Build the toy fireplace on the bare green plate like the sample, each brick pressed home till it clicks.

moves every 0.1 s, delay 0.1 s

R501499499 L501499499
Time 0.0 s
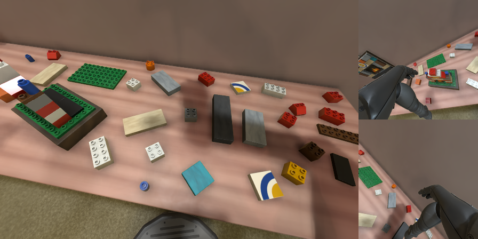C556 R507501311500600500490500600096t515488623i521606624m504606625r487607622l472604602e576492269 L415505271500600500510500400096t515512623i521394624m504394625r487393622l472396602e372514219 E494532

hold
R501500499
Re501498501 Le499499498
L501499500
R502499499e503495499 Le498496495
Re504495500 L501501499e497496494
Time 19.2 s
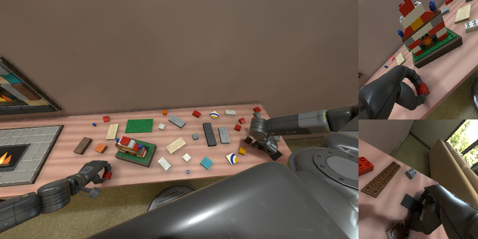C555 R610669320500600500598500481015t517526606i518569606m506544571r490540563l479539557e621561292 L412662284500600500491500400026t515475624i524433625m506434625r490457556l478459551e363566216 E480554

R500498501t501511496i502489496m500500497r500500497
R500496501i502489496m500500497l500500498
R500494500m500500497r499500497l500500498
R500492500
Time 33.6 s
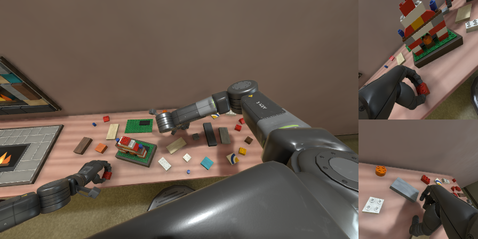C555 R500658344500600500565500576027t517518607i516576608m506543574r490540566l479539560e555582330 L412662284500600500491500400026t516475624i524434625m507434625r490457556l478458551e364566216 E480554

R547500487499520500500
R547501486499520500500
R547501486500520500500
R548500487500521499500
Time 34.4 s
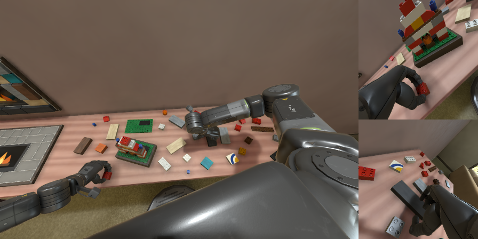C555 R540659333500600500597500526027t517518607i516576608m506543574r490540566l479539560e583580323 L412662284500600499491500400026t516475624i525433625m507434625r490457556l478458551e364566216 E480554

R546500487499520500500 L501500500
R547500487499520500500
R546500487500520500500
R547500487500520500500
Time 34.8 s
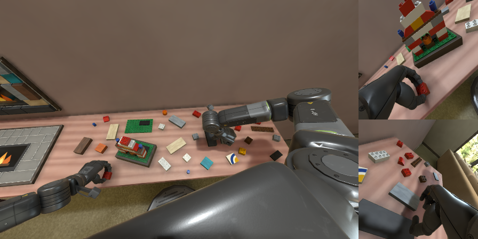C555 R559660327500600500600500497027t517518607i516576608m506543574r490540566l479539560e598577315 L412662284500600500491500400026t516475624i525433625m507434625r490457556l478458551e364566216 E480554

R546500487500520500500
R546501487500520500500
R546501487500520500500
R546500487499520500500
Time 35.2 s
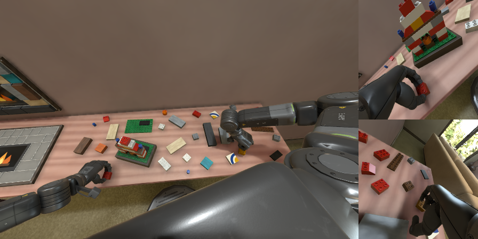C555 R579660322500600500595501468027t517518607i516576608m506543574r490540566l479539560e611571304 L412662284500600500491500400026t516475624i525433625m507434625r490457556l478458551e363566216 E480554

R546500487500520500500
R546500487500520499500
R546500487500519499500
R545500488500519500500
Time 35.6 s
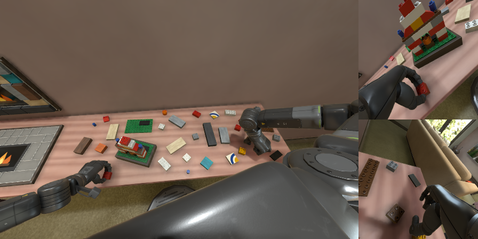C555 R598661316500600500581500442027t517518607i516576608m506543574r490540566l479539560e620563294 L412662284500600500491500400026t516475624i525433625m507434625r490457556l478458551e363566216 E480554

R546499487500520500500
R545499488500520500500
R541500488500518500500
R534500491500515500500
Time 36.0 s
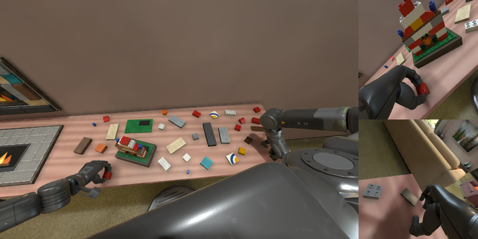C555 R618661311500600501561501421027t517518607i516576608m506543574r490540566l479539560e624557285 L412662284500600500491500400026t516475624i525433625m507434625r490457556l478458551e363566216 E480554

R522499494499510500500
R511499497499505500500
R503499499
hold
